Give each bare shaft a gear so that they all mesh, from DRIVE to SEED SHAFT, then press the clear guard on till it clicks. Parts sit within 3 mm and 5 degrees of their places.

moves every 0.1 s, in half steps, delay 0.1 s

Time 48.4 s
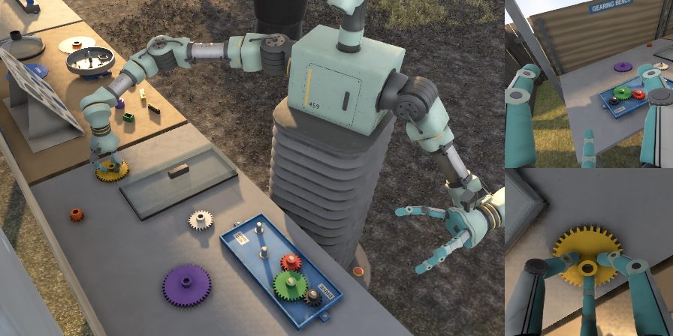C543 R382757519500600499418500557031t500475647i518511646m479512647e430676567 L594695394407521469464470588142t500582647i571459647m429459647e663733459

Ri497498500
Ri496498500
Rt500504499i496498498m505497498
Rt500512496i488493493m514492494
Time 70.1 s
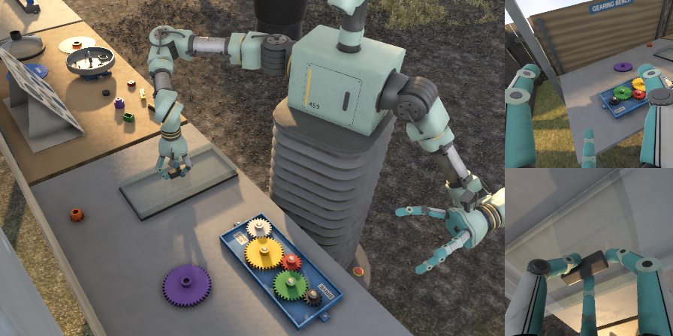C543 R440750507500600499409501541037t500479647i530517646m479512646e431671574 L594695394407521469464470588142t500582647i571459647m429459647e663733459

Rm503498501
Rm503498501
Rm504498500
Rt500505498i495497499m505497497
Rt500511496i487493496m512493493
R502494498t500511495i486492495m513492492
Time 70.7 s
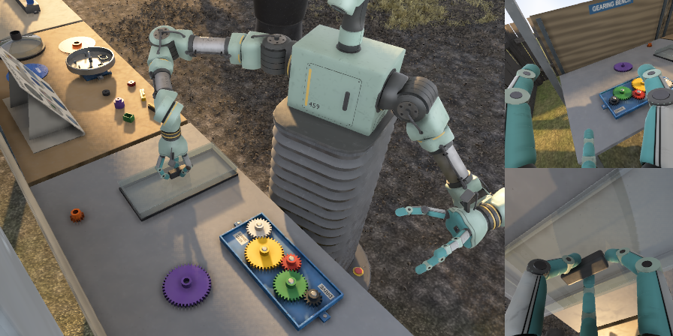C543 R440750507500600499409501541033t500479646i529517646m483510647e431671574 L594695394407521469464470588142t500582647i571459647m429459647e663733459

R509478493t500512494i485491494m515491491
R517456484t500514493i482490493m518489489
R529426472500506502500t500516492i480488491m520488487
R538402455500514502500t500518491i477487490m523486485
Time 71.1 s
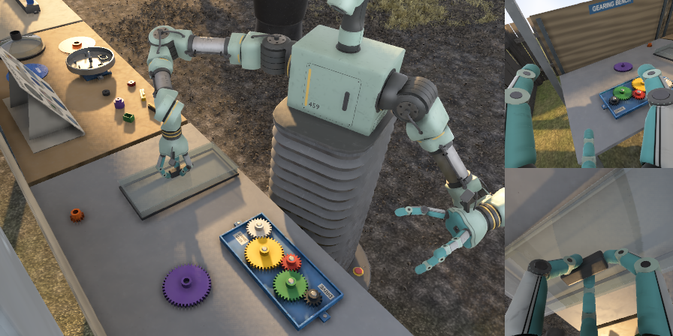C543 R441747506500600499409501540030t500481646i527516645m484510646e430670573 L594695394407521469464470588142t500582647i571459647m429459647e663733459

R545406432500526500500t500520490i475486488m525485483
R549422409500534500500t500521489i474485487m526484482
R549452395500542498500
R544472390500544500500
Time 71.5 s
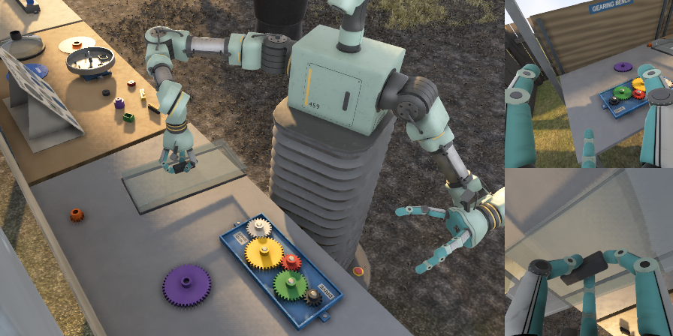C543 R447734495500600499415500552029t500481645i527515645m485509646e429667565 L594695394407521469464470588142t500582647i571459647m429459647e663733459

R540486393500546500500
R539492397500546500500
R540494403498546500500
R541496409498546500500e515504397
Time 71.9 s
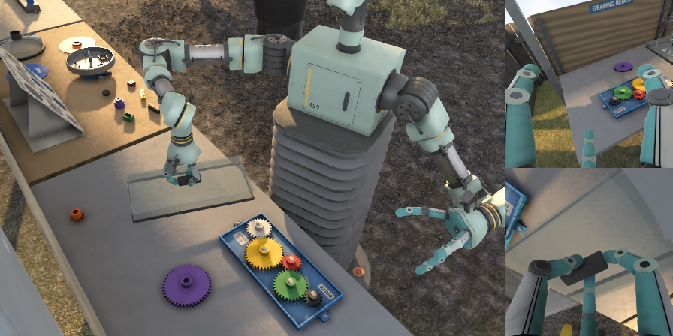C543 R453732478500600500430500571029t500481645i527515645m485509646e428667546 L594696394407521469464470588142t500582647i571459647m429459647e663733459

R544496414498546500500
R546494418500546500500
R553494421500546500500i473486487m525484482
R556494426498546500500
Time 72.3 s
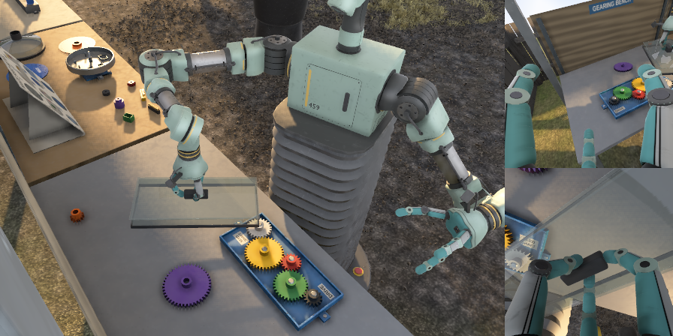C543 R460732464500600500450500586029t500481645i527515645m485509646e430668530 L594696394407521469464470588142t500582647i571459647m429459647e663733459

R563494433498546500500
R567494438498546500500
R574494443498546500500
R577496448500546500500
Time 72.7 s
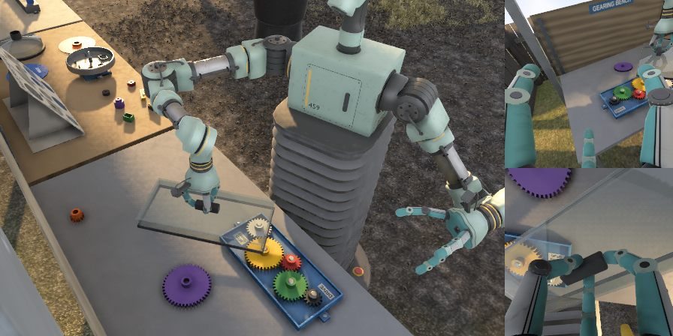C543 R470732453500600500472500596029t500481645i526516645m484509646e435669517 L594696394407521469464470588142t500582647i571459647m429459647e663733459

R583494451498546500500
R588496455500546498500
R594496460498546498500
R597496461498546498500
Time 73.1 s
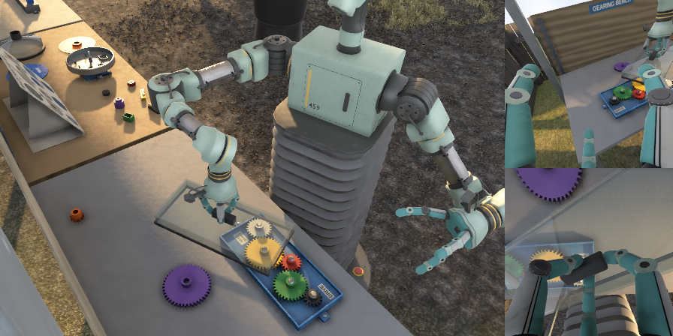C543 R482732445500600500497500600029t500481645i526516645m484509646e441672504 L594696394407521469464470588142t500582647i571459647m429459647e663733459

R605494462498546500500
R612494459500546500500
R620496457500544500500e582526416
R623500451500542500500
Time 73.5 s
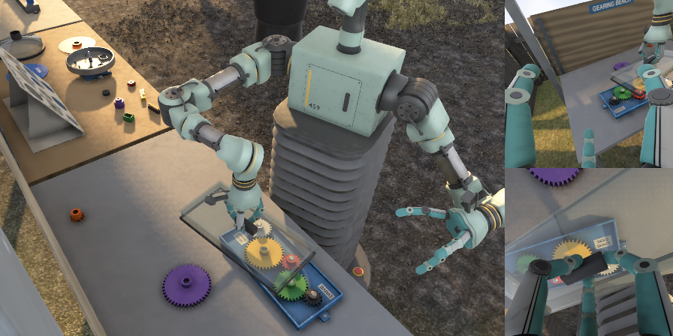C543 R499732438500600500521501598029t500481645i526516645m484509646e450675493 L594696394407521469464470588142t500582647i571459647m429459647e663733459

R616514444498532500500
R601530441498522500500
R570544453
R542546468
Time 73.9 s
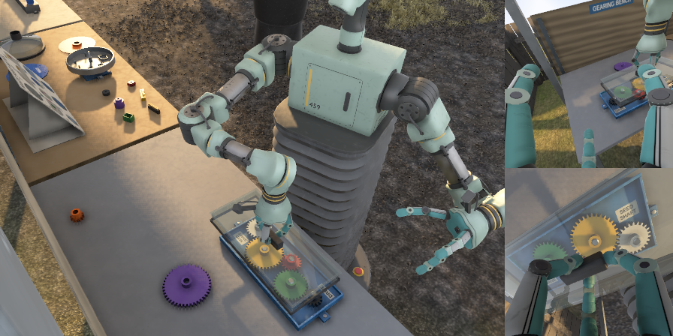C543 R516735429499600500538501593029t500481645i526516645m484509646e464679480 L594696394407521469464470588142t500582647i571459647m429459647e663733460

R518534487
hold
Rt499521489i475484487m525484483
hold
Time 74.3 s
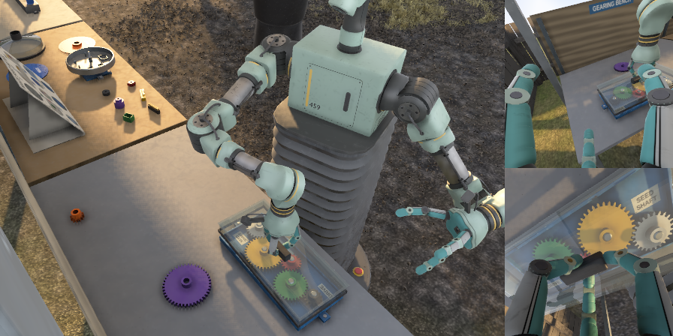C543 R520741426500600499539501592029t500481645i526516645m484509646e470683477 L594696394407521469464470588142t500582647i571459647m429459647e663733459

hold
R500494502
hold
R495498503500500498500
R491508507499500494500
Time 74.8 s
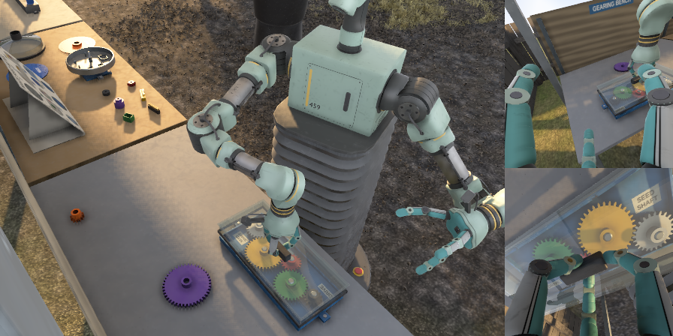C543 R520741426500600499539501592029t500481646i526516645m484509646e471684477 L594696394407521469464470588142t500582647i571459647m429459647e663733460

R489514508
R491516509499500494500
R495512505499498496500
R497508504
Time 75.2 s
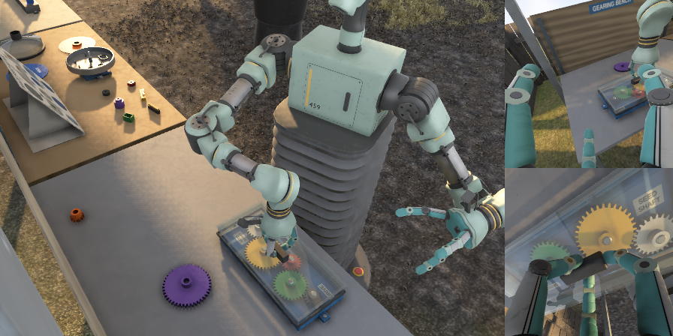C543 R519744426503600499539500592029t500481646i526516645m484509646e469686478 L594696394407521469464470588142t500582647i571459647m429459647e663733460

R502504502
R506500503
R510498502
R512498502
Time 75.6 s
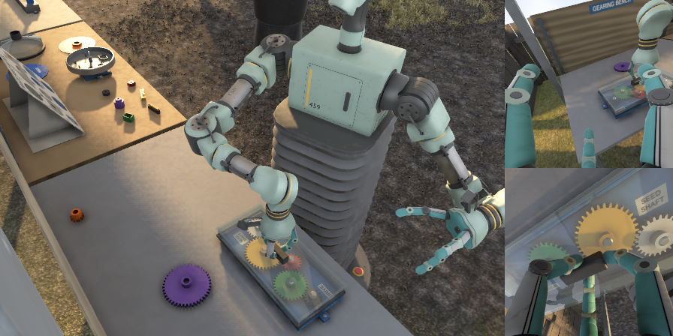C543 R519745426503600499538500592029t500481646i526516645m484509646e469687479 L594696394407521469464470588142t500582647i571459647m429459647e663733460

R512498502500500502500t499521488i475485487
R510500502499500504500
R508500503497500504500
R504502503497500504500
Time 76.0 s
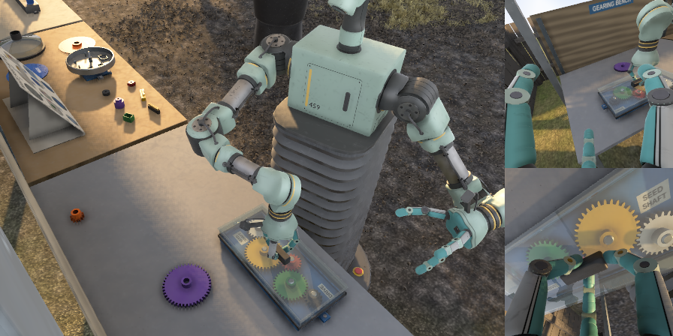C543 R520746426502600499538500592029t500481645i526516645m484509646e470687478 L594696394407521469464470588142t500582647i571459647m429459647e663733459

R499502504
hold
hold
Rt499521488
Rt499521488
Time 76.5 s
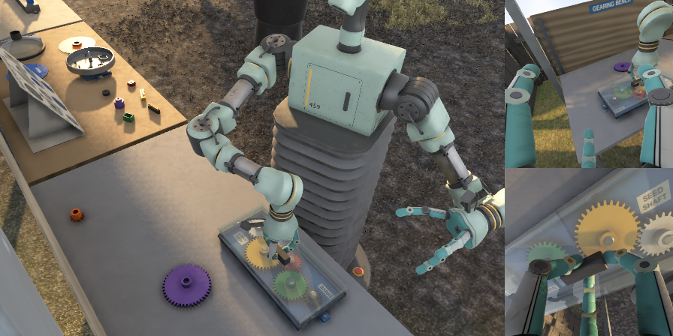C543 R520747426501600498539501592029t500481645i526516645m484509646e470687478 L594696394407521469464470588142t500582647i571459647m429459647e663733460

Rt499521488
Rt499521488
R500504502t499521488
R499512504t499521488
R499520504t499521488
R499526504t499521489m525483482
R499532504t499521489
R499538504m526485482
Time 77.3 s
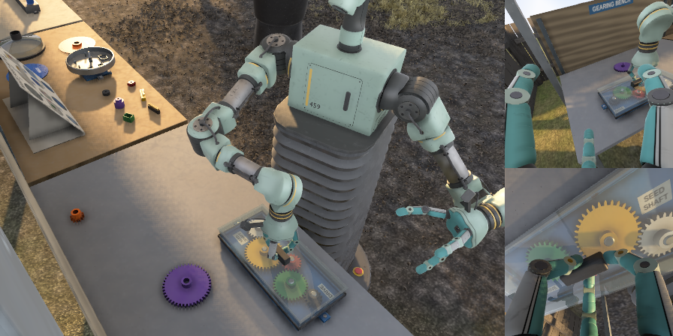C543 R520747426501600498538502592028t500482645i526516645m485509645e470688478 L594695394407521469464470588142t500582647i571459647m429459647e663733459

R499538504
R499534504
R499522504
R499510504
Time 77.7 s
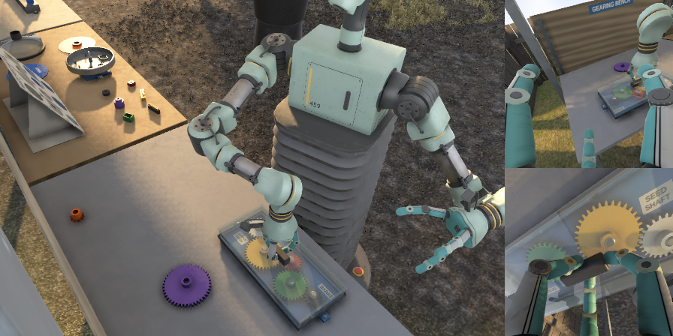C543 R520748426501600497539502592028t500482644i526516644m485510645e470688478 L594695394407521469464470588142t500582647i571459647m429459647e663733459

R499498504
R499490504
R499488504
hold
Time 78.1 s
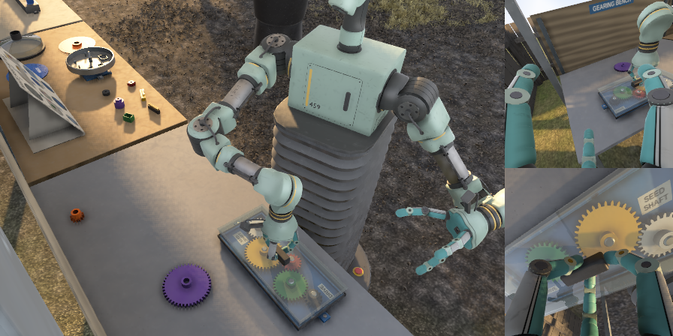C543 R520747426501600498539501592029t500482645i526516644m485510645e470688478 L594696394407521469464470588142t500582647i571459647m429459647e663733459

hold
R501490504
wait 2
R501496504t500511495i487492495m514491492
R500498502t500501500i499500500m501500500
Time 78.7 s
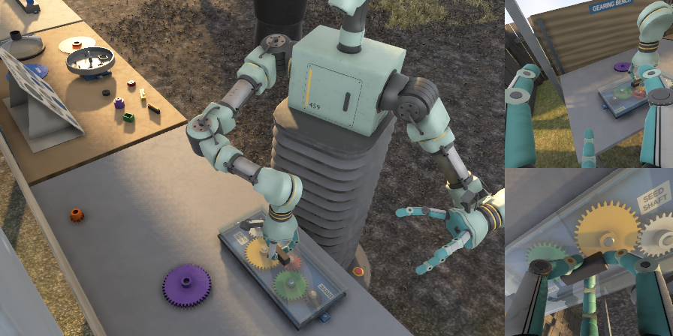C543 R520747426501600498539501592029t500482645i526516645m485510646e470687478 L594696394407521469464470588142t500582647i571459647m429459647e663733459

R500500502t500499500i501501500m499501500
Rt500498500i502501500m498501500
R499500504t500497499i503501499m497501499
R499494504t500489500i507504500m489505500
R499474504t500477500i515508501m481510500
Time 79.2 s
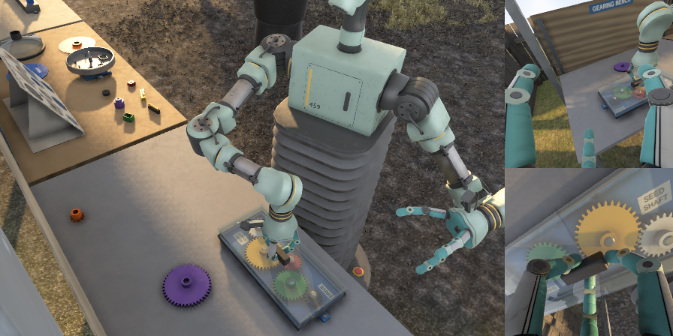C543 R520747426501600498538502592035t500479646i529518645m482512646e470687478 L594696394407521469464470588142t500582647i571459647m429459647e663733460

R499446504498500500500t500481501i513507502m483509501
R499412508488500500500i507503501e482456501
R500388514478500500500i500499500e470450509
R500378526465500501500i496497500
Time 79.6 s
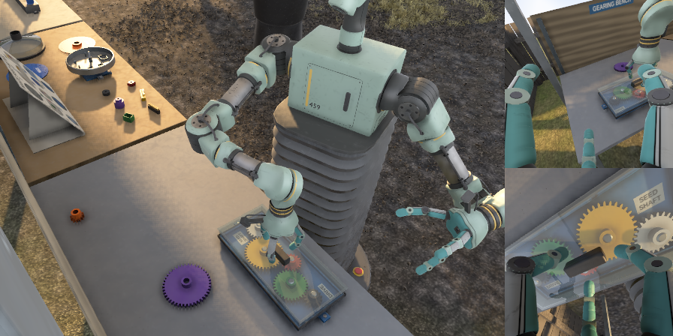C543 R520741426501600497538503592072t500458646i542525647m465521647e469684478 L594696394407521469464470588142t500582647i571459647m429459647e663733459

R498378538457500501500i495497500
R498382550453500501500
R499390559456500499500
R499408555466500499500
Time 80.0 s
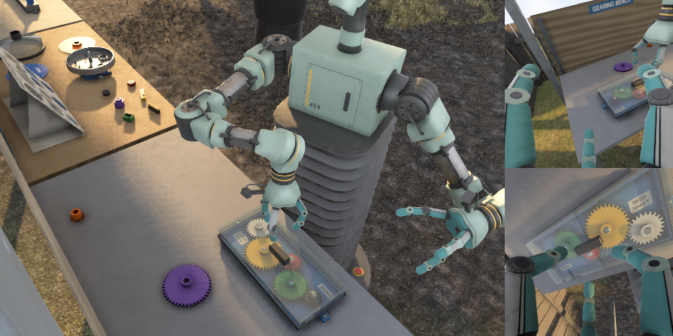C543 R520725429500598480538518591070t500457646i539522646m463522647e461676482 L594695394407521469464470588142t500582647i571459647m429459647e663733459

R501428547476500500500
R499454530
R499474516494500501500
R499490508
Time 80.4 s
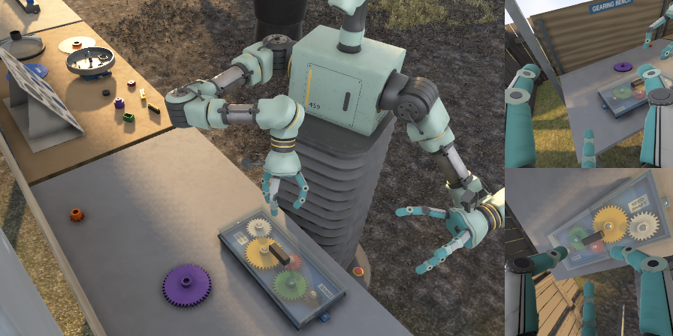C543 R520710437500592461538536585069t500457646i537521647m463522647e456670486 L594695394407521469464470588142t500582647i571459647m429459647e663733459

hold
hold
hold
hold
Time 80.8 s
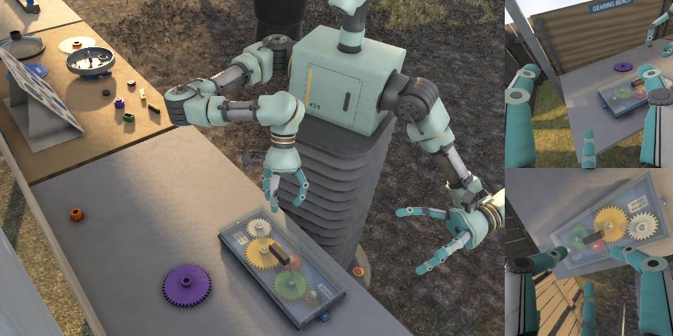C543 R520709437500592460538537585069t500457646i537521647m463522647e456669486 L594696394407521469464470588142t500582647i571459647m429459647e663733459

hold
R499498504
hold
hold
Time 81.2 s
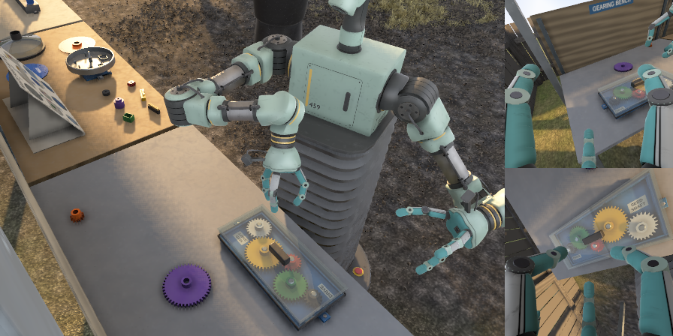C543 R520709438500592460538537585069t500457646i537521647m463522647e456669486 L594696394407521469464470588142t500582647i571459647m429459647e663733459

done
